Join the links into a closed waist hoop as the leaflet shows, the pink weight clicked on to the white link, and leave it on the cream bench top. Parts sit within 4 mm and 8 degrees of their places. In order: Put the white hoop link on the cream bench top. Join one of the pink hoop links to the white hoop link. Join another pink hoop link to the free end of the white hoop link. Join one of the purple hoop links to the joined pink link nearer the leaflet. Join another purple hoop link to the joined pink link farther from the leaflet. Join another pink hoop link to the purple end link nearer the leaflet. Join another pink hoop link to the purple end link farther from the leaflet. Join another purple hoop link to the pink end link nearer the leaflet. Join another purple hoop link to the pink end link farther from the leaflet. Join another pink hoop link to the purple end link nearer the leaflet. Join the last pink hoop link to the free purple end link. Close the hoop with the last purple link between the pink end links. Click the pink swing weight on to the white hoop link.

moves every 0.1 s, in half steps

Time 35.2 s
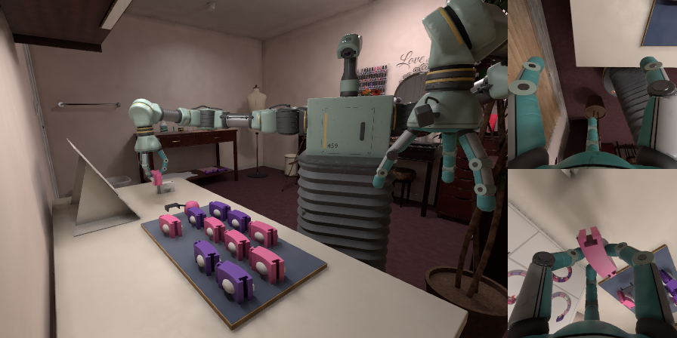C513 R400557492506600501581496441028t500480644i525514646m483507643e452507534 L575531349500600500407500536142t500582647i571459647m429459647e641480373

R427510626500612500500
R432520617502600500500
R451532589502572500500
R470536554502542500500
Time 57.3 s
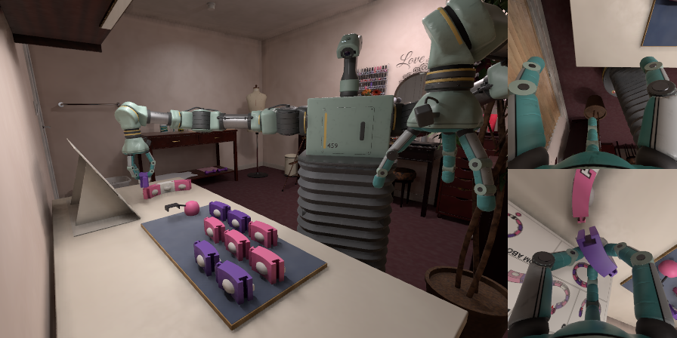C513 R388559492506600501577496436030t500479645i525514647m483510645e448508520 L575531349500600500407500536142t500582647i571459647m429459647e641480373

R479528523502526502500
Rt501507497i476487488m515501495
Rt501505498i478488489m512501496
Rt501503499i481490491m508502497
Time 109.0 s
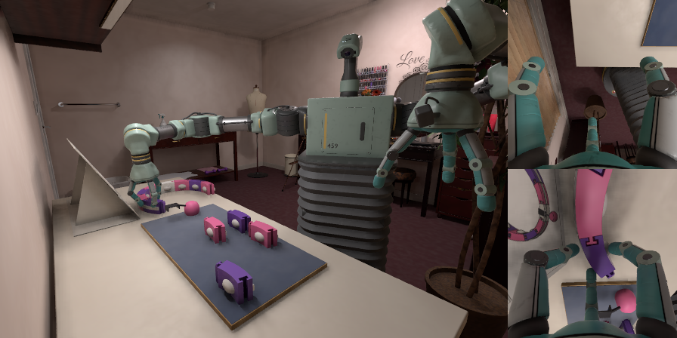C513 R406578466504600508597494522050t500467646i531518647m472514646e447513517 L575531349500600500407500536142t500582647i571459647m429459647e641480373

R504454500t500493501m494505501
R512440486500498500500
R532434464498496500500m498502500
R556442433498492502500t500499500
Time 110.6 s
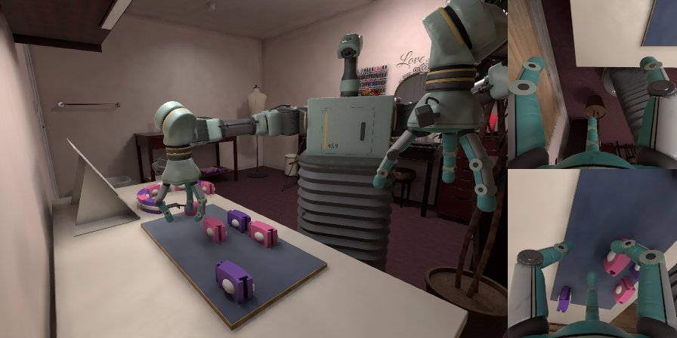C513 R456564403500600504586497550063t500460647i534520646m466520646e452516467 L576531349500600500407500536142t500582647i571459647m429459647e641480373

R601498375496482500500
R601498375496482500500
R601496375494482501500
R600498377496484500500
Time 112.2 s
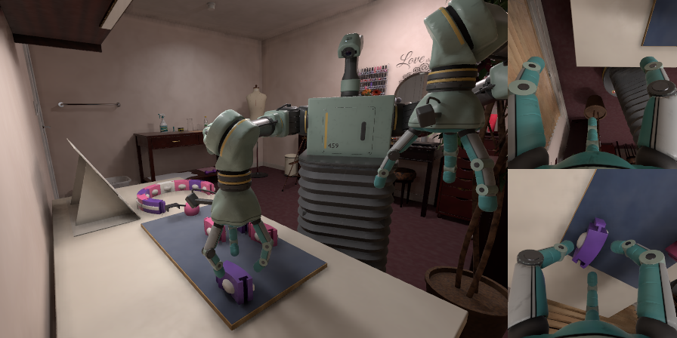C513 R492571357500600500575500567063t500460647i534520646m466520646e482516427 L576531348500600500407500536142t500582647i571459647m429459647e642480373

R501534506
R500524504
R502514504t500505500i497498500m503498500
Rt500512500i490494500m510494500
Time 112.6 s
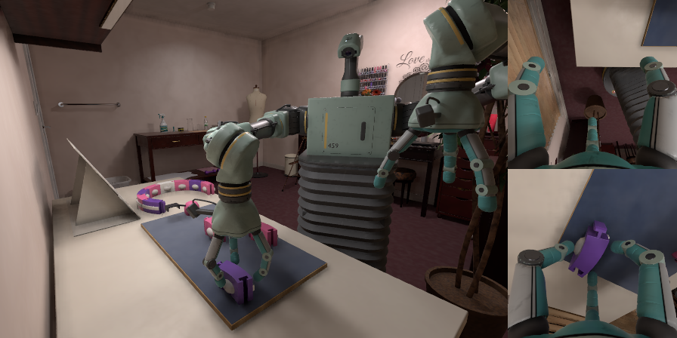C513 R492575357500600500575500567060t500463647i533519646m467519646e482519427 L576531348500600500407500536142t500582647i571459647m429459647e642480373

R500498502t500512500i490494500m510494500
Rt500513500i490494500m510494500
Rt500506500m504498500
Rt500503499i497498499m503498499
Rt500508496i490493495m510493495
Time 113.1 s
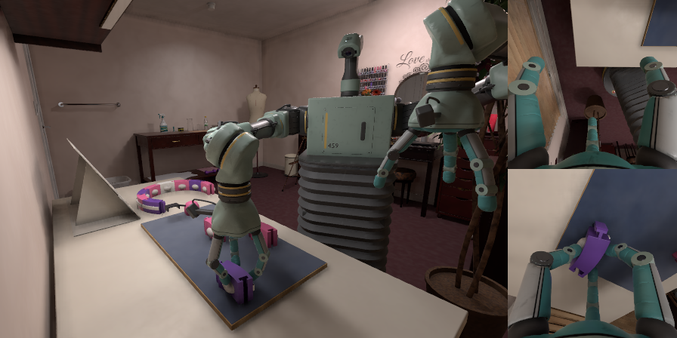C513 R492575357500600500575500567041t500473648i524516647m475515647e482519427 L576531349500600500407500536142t500582647i571459647m429459647e642479373

Rt500514493i484489491m517489491
Rt500516493i483488491m518488491
Rt500516494i487490494
Rt500517494i491490496m508490496
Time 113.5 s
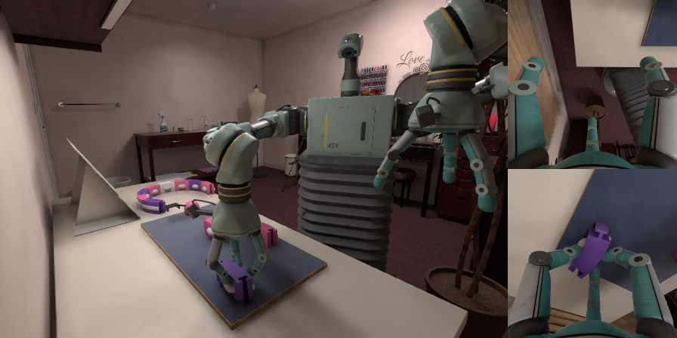C513 R492575357500600500575500567027t500474646i515513643m485513643e482519427 L576531348500600500407500536142t500582647i571459647m429459647e642480373

Rt500516494i494490497
Rm505489496
Ri494489496
hold
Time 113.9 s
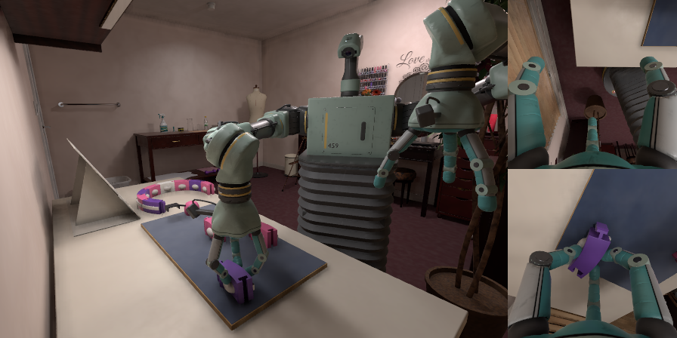C513 R492575357500600500575500567027t500474646i515513644m485513644e482519427 L576531349500600500407500536142t500582647i571459647m429459647e642479373

Ri495488496m505488496
R500498504
hold
Rt500517493i496487496m504487496
R500498504
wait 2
R500474504i497487496m503487496
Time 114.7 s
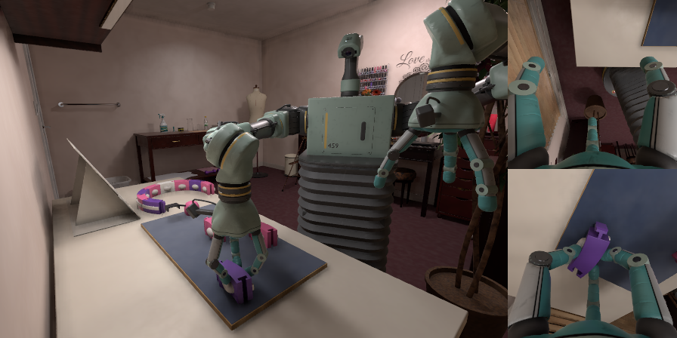C513 R492575357500600500574500567027t500473647i515512644m485512644e481519428 L576531348500600500407500536142t500582647i571459647m429459647e642480373

R500448504
R499422508
R495414521t500518492i498487496m502487496
R481422555500504500500
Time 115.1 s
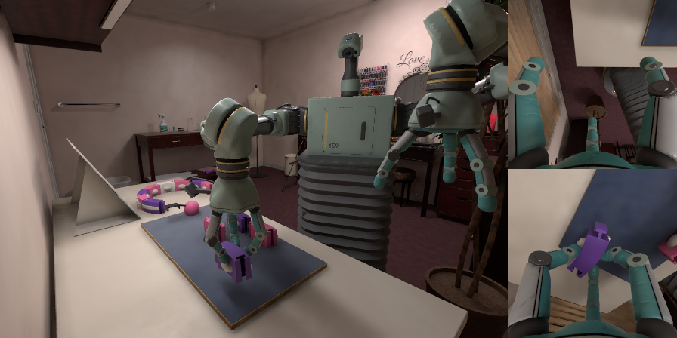C513 R491563359500600500575500567027t500472647i515511644m485511644e480513428 L576531348500600500407500536142t500582647i571459647m429459647e642479373

R463440591500508500500t500519492i499487497m501487497
R451464625500512500500
R445480642500514500500
R446492650500516500500e413518624
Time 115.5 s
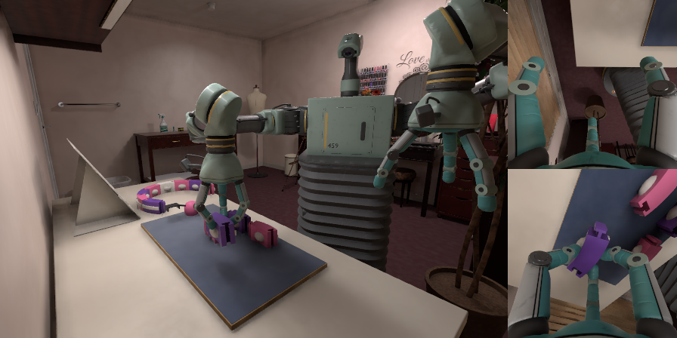C513 R484557377499600499578501562028t500472647i515511644m484511644e464510444 L576531349500600500407500536142t500582647i571459647m429459647e642480373

R448496653500516500500e423522628
R452498653500516500500
R457498654500518502500
R459498654500518502500
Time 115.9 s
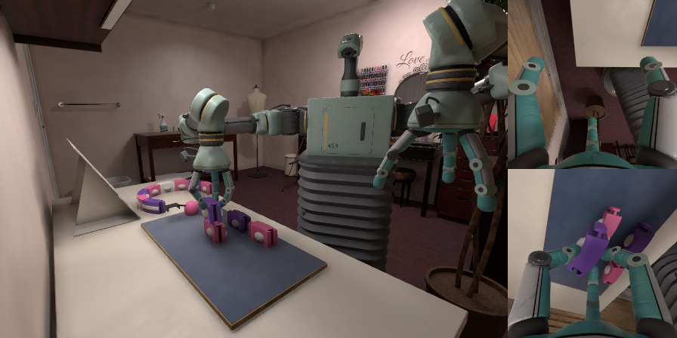C513 R473557407498600498585503553028t500472647i515511644m484511644e451513469 L576531349500600500407500536142t500582647i571459647m429459647e641480373

R461498656502518502500
R463498656502518500500
R467498655502518500500
R471496657500520502500
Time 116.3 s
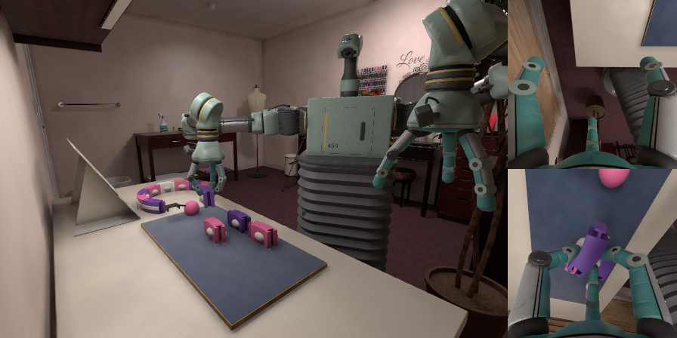C513 R467557430498600499590503544028t500472647i515511644m484511644e446513496 L575531349500600500407500536142t500582647i571459647m429459647e641480373

R473496656500518502500
R475496658500518502500
R477496658500518502500
R481496657500518502500
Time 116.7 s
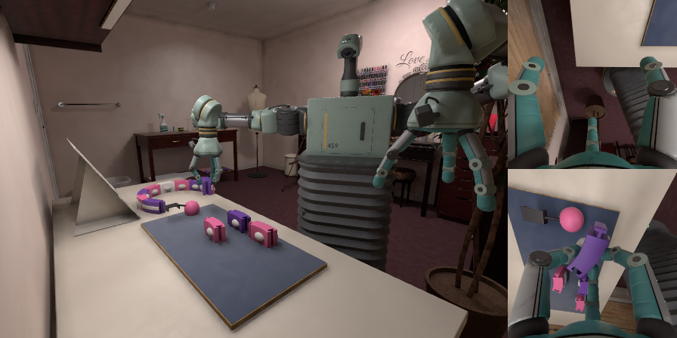C513 R462557458496600498594504534028t500472647i515511644m484511644e450507527 L575531349500600500407500536142t500582647i571459647m429459647e641480373

R485496657500518502500
R487498657500516500500e598458657
R489502657500514500500e611470648
R492512650500514500500e614482627
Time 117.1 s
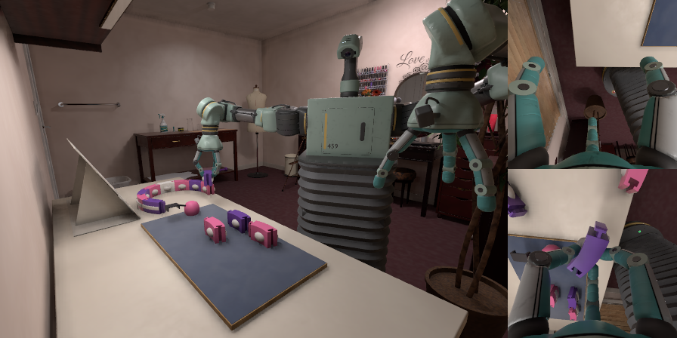C513 R459557486495600498597505524028t500472647i515511644m484511644e467499557 L576531349500600500407500536142t500582647i571459647m429459647e641480373

R497522635500512502500e612486609
R500534599e581494569
R501538560502504502500e547504541
R501526526e516506514
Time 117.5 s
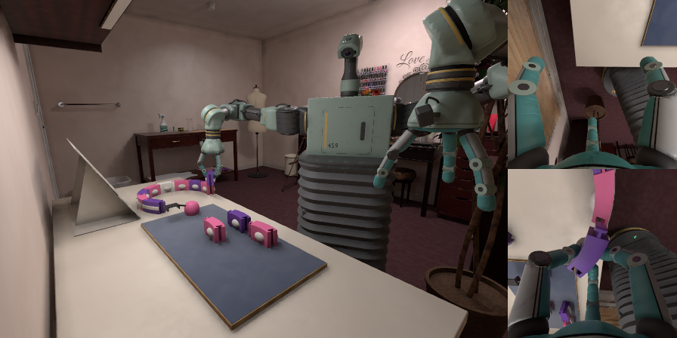C513 R458563506495600499598506519028t500472647i515511644m484511644e483498572 L576531349500600500407500536142t500582647i571459647m429459647e641480373

R499512510
hold
hold
hold
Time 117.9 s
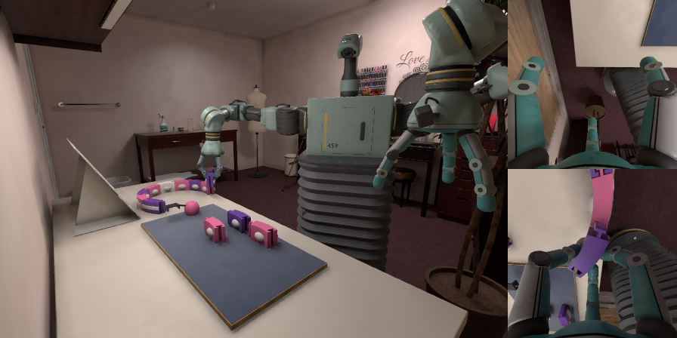C513 R458565506494600499598506518028t500472647i515511644m484511644e484498573 L575531349500600500407500536142t500582647i571459647m429459647e641480373

hold
hold
R504496500
R504496498
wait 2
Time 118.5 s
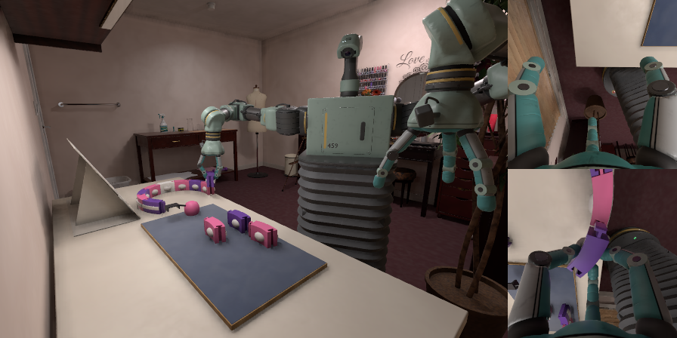C513 R458564506494600500598506518028t500472647i515511644m484511644e484498573 L576531349500600500407500536142t500582647i571459647m429459647e641480373

hold
R502502500500502500500
R502508498500504500500
R502508498
R502506498
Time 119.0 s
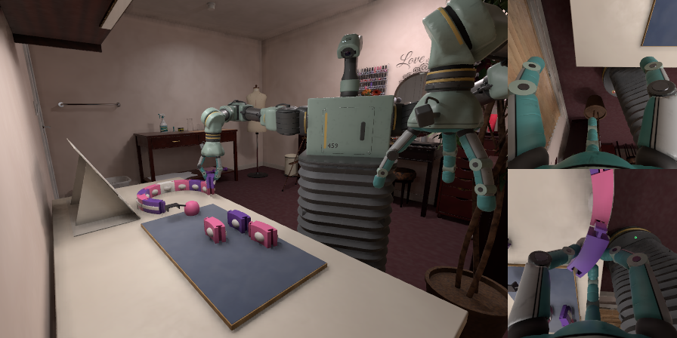C513 R458566505495600500598505517028t500472647i515511644m484511644e483499572 L576531349500600500407500536142t500582647i571459647m429459647e641480373

R502504500
R502506502
R502510502
R502514504
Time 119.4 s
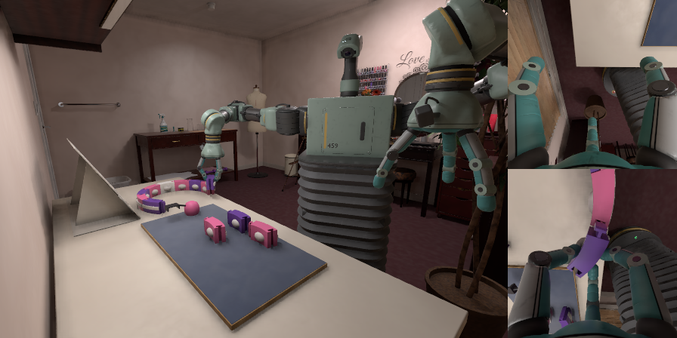C513 R458567505495600500598505517028t500472647i515511644m484511644e483499572 L575531349500600500407500536142t500582647i571459647m429459647e641480373

R502520502
R502526502
R502530502
R502532502
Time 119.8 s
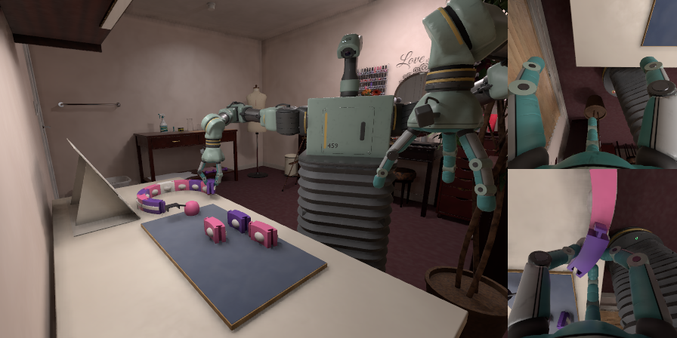C513 R458572506495600500598505517028t500472647i515511644m484511644e482501572 L575531349500600500407500536142t500582647i571459647m429459647e641480373

R502530502
R502528500
R502520500
R502512502
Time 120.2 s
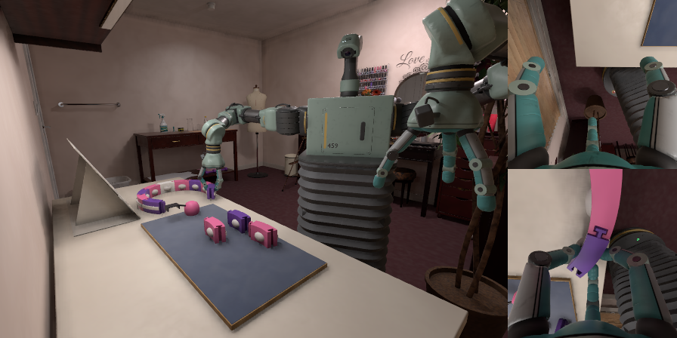C513 R458577506495600500598505517028t500472647i515511644m484511644e481502571 L575531349500600500407500536142t500582647i571459647m429459647e641480373

R502504502
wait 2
Rt500516494i497495498m503495498
Rt500505498i500497499m500497499
Rt500499500i501500500m499500500
Rt500497500i502500500m498500500
Ri502500500m498500500
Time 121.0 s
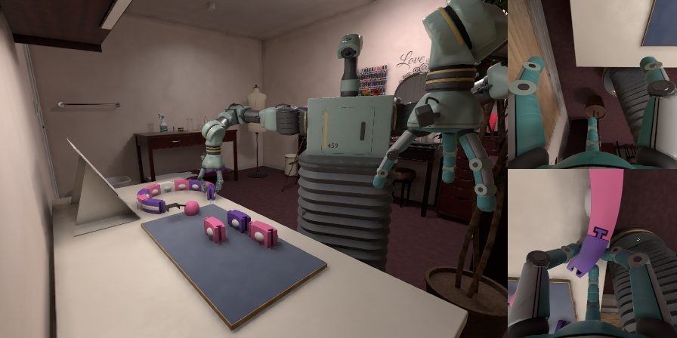C513 R458579506494600500598505517032t500469647i517512644m483512644e481502571 L576531349500600500407500536142t500582647i571459647m429459647e641480373

hold
R502496502t500497500i504501501m496502501
R502494502t500497500i505502501m495502501
R502492502t500496500i506503501m493503501
R502490500t500496500i510505501m490504501
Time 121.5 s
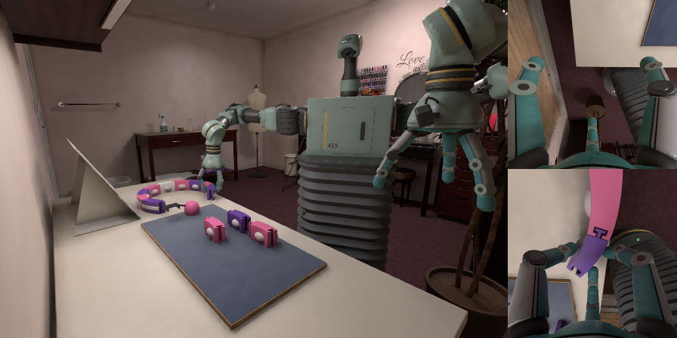C513 R458578506494600500598506517042t500465647i522514645m478514645e481502571 L575531349500600500407500536142t500582647i571459647m429459647e641480373

R502484500t500499499i508503501m492503501
R502466500t500495499i511505501m490505501e502498502
R501448496500498500500t500496500m492504501
R501436474500486500500i506503501
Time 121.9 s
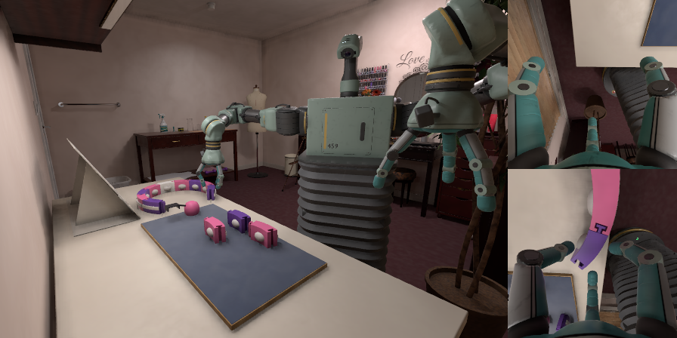C513 R458572505494600500598506517060t500461646i532519646m468519646e482501572 L576531349500600500407500536142t500582647i571459647m429459647e641480373

R499436444500470500500
R498448402500448500500
R500464371500428498500
R508482350500412498500
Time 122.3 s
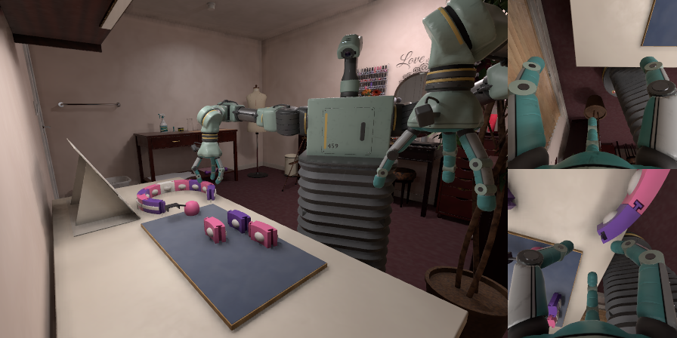C513 R457564488495600498587505548063t500460647i534520647m466520646e470499561 L576531349500600500407500536142t500582647i571459647m429459647e641480373

R517492347502402498500
R528496347500396498500
R538496350502392498500
R548496353500390498500
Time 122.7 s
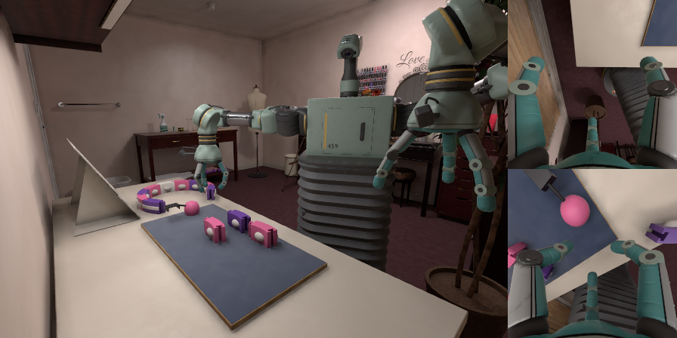C513 R461564464498600497549503587063t500460647i534520647m466520646e453505535 L575531349500600500407500536142t500582647i571459647m429459647e641480373

R559498356500388500500e448556323
R569498360500386500500e466542323
R580496365500386502500
R591496372502386502500
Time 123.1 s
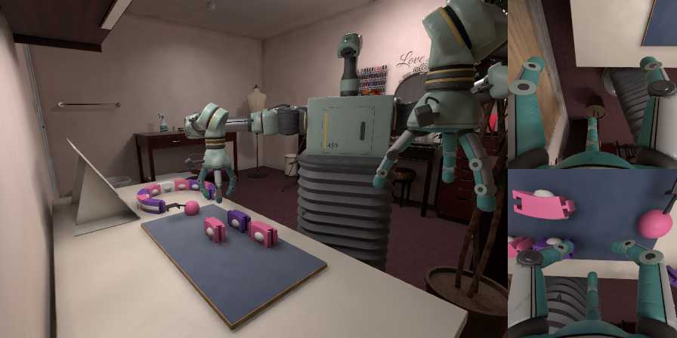C513 R474564436501600498473502596063t500460647i534520647m466520646e446513504 L575531349500600500407500536142t500582647i571459647m429459647e641480373

R598496377502390502500
R607496386500394502500
R612496393500400502500
R615498405500410502500
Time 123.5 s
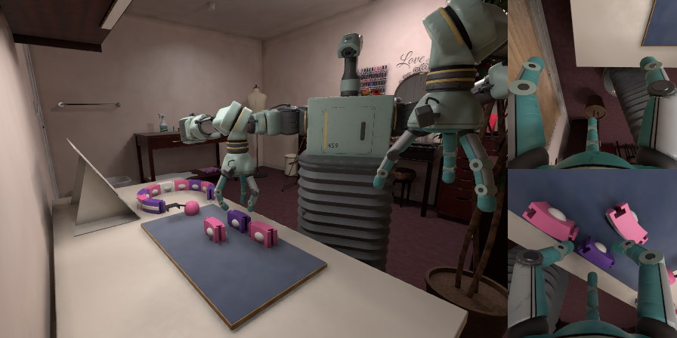C513 R493564415500600500421500561063t500460647i534520647m466520646e449514474 L576531349500600500407500536142t500582647i571459647m429459647e641480373

R611502418500422500500
R587514441500444500500
R558522463498466500500
R528518482498484500500
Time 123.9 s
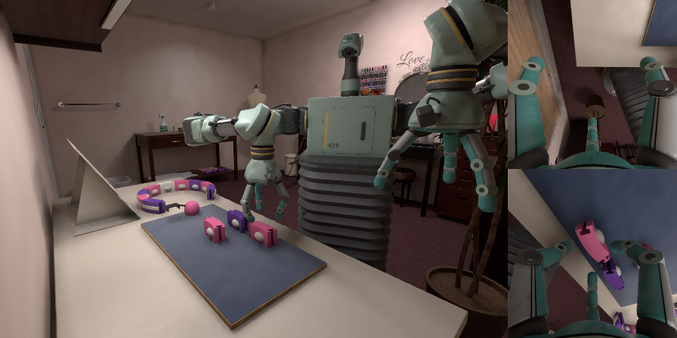C513 R507566405500600500405500532063t500460647i534520647m466520646e457514455 L576531348500600500407500536142t500582647i571459647m429459647e641479373

hold
R504500501
hold
R502498502
R500500502
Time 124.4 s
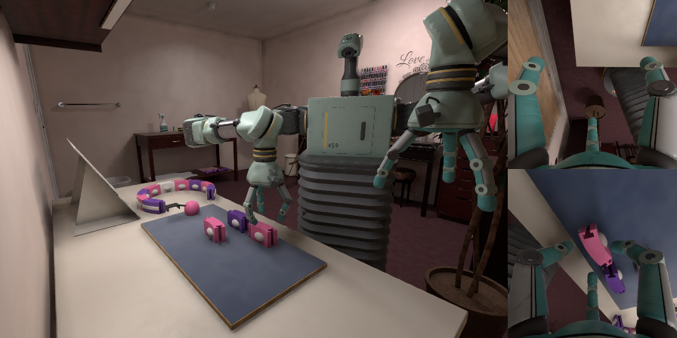C513 R508567404500600500405500531063t500460647i534520647m466520646e458515454 L576531349500600500407500536142t500582647i571459647m429459647e641479373

R500514504
R502528504
R502536504
R502536504
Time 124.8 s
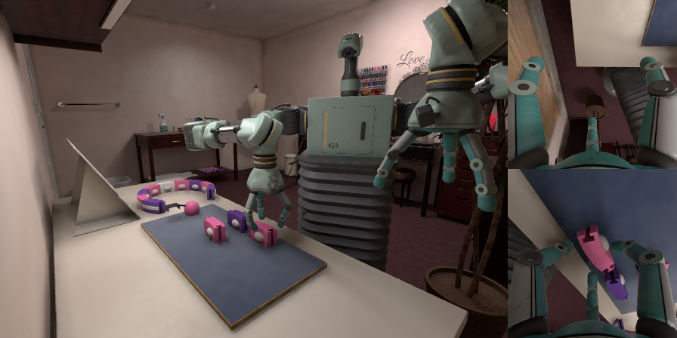C513 R508571405500600500405500531063t500460647i534520647m466520646e458517454 L576531349500600500407500536142t500582647i571459647m429459647e641480373

R502526504
R502516502t500504500i496498500m503498500
Rt500512500i490494500m510494500
Rt500512500i490494500
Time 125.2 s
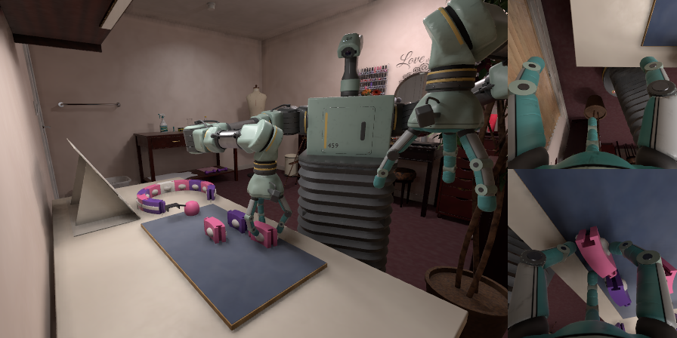C513 R508575405500600500405500531051t500467647i529517647m471517646e458519454 L576531349500600500407500536142t500582647i571459647m429459647e641480373

Rt500512500i489494500m510494500
Rt500501500i498499500m501499500
Rt500505498i493496497m506497498
Rt500506497i491494496m508496497
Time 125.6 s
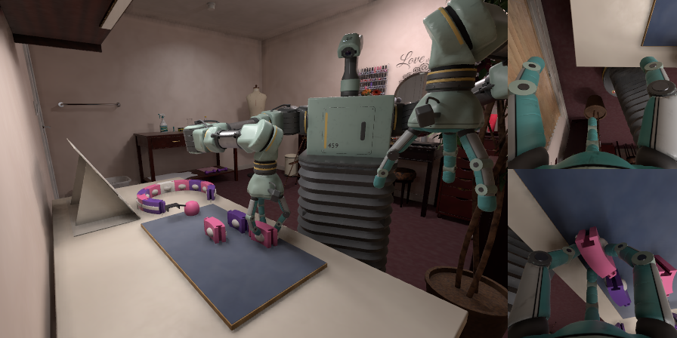C513 R508575405500600500405500531040t500473646i525515647m475513646e458519454 L576531349500600500407500536142t500582647i571459647m429459647e641480373

Rt500507497i490494495m509496496
Rt500507497i489493495m510496496
Rt500507498i487492495
R500498502t500507498i486492495m510497497
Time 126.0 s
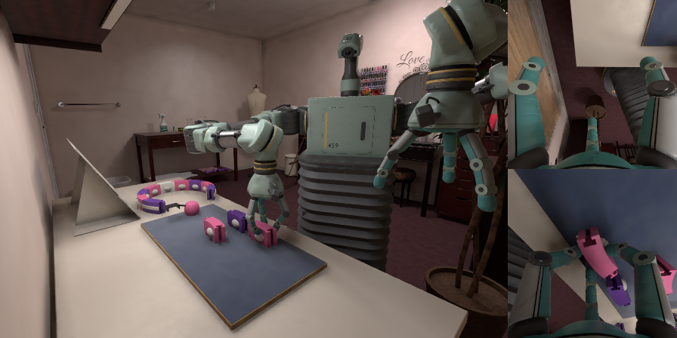C513 R508575405500600500405500531035t500476645i525515646m478509644e458519454 L576531349500600500407500536142t500582647i571459647m429459647e641480373

Rt500507498i486492495
Rt500508497i485491494m510497497
Rt500508497i484491493m510497496
R500486502t500509497i483490493m511497496
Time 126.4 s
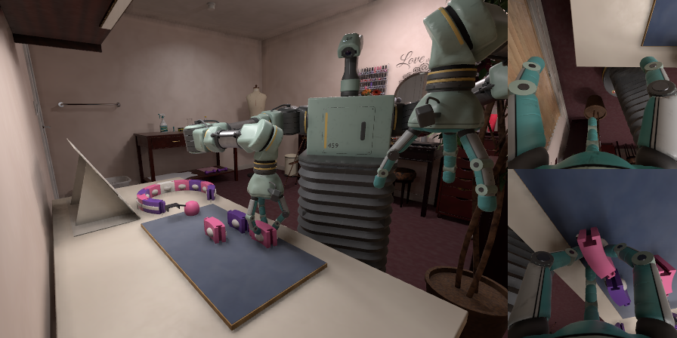C513 R508575405500600500405500531031t500478645i524514646m481508644e458519454 L576531349500600500407500536142t500582647i571459647m429459647e641480373

R500462502t500509496i482489492m511497495
R499434504500502500500t500508497i484489493m510498496
R493416509500504500500t500505498i486490494m507500498
R469416526500518500500m507501498
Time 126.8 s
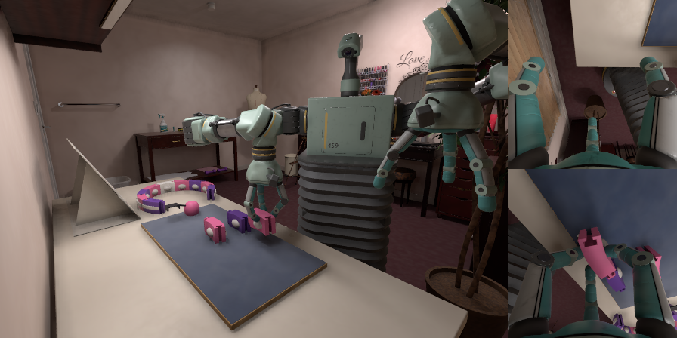C513 R507565405500600500405500532030t500479645i523515646m481507643e458514454 L576531349500600500407500536142t500582647i571459647m429459647e641480373

R433432549500540500500
R400454573500564502500
R382474589500582502500t500506498i486489494m508501498e451502629 Le494504499
R373488596500592502500t500507497i484488492m510500497
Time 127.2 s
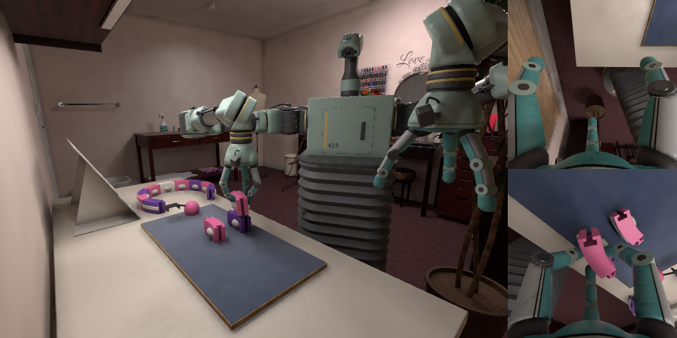C513 R490557418499600499425500566030t500479645i524514646m481507644e450509471 L576531349500600500407500536142t500582647i571459647m429459647e641480373

R371496597500600504500t500509496i482487491m512499496
R371496595500606504500i480486490m512498495
R371496595502610504500m512499495
R371496597502610504500
